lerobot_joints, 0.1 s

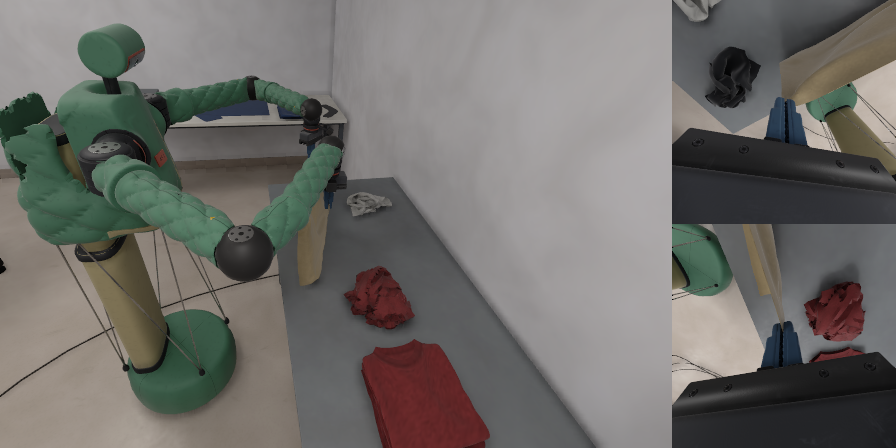R joints 88 52 -84 114 91 -94 152, 711 -224 1171, -1 1 -100, 100 0 -1, 2. L joints 90 47 -86 114 -89 93 23, 710 168 1173, 0 0 -100, -69 -72 0, 2. Torso joints 803. Base. Camera 492 -1208 1814, 20 79 -58, 98 -21 5
{"right_j1.pos": 88.4, "right_j2.pos": 52.1, "right_j3.pos": -84.2, "right_j4.pos": 114.0, "right_j5.pos": 91.0, "right_j6.pos": -94.0, "right_j7.pos": 151.9, "right_grip.pos": 2, "left_j1.pos": 90.2, "left_j2.pos": 46.9, "left_j3.pos": -86.3, "left_j4.pos": 113.6, "left_j5.pos": -88.7, "left_j6.pos": 93.2, "left_j7.pos": 22.7, "left_grip.pos": 2, "t1.pos": 803.5, "forward.pos": 0.0, "left.pos": 0.0, "turn_left.pos": 0.0}

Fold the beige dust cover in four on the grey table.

{"right_j1.pos": 86.6, "right_j2.pos": 50.7, "right_j3.pos": -85.3, "right_j4.pos": 110.9, "right_j5.pos": 88.3, "right_j6.pos": -92.0, "right_j7.pos": 149.8, "right_grip.pos": 0, "left_j1.pos": 88.3, "left_j2.pos": 45.8, "left_j3.pos": -87.4, "left_j4.pos": 110.4, "left_j5.pos": -91.2, "left_j6.pos": 91.4, "left_j7.pos": 20.6, "left_grip.pos": 0, "t1.pos": 809.0, "forward.pos": 0.1, "left.pos": 0.0, "turn_left.pos": 0.0}
